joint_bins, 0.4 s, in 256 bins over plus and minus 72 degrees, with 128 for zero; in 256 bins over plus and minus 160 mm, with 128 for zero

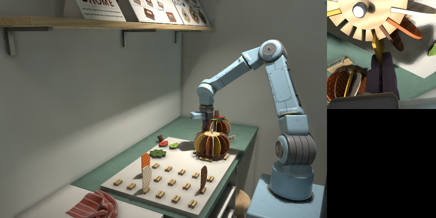R joints 63 32 55 113 -50 61 -143, 468 -175 129, 0 0 -100, 70 71 0, 2. Torso joints 453. Base. Camera 47 1084 581, 45 -86 -26, -89 -46 0

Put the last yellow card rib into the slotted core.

128 127 128 130 128 126 129 0 128 128 128 128
